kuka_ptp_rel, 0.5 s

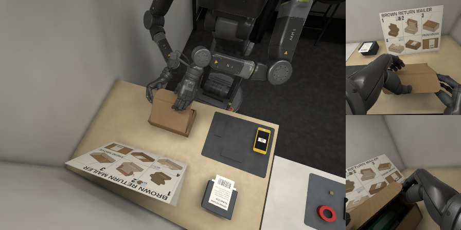R joints 22 33 -62 95 -53 -61 162, 532 -153 906, 83 42 -36, 53 -80 29, 0, tips 19 36 124, 21 53 126, 4 50 124, -13 54 121, -27 49 109. L joints 44 15 -61 104 9 -84 99, 499 -36 974, 21 -46 -86, -91 -42 1, 62, tips 15 -8 125, 21 -86 125, 4 -85 125, -12 -86 122, -26 -85 110. Torso joints 386. Base. Camera 764 217 1637, -27 -31 -91, -50 86 -14

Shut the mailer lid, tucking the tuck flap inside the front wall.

L: PTP_REL {A1 -2.00, A2 0.07, A3 -2.87, A4 -0.12, A5 -7.37, A6 3.16, A7 1.73}
L: GRIP(62.6)
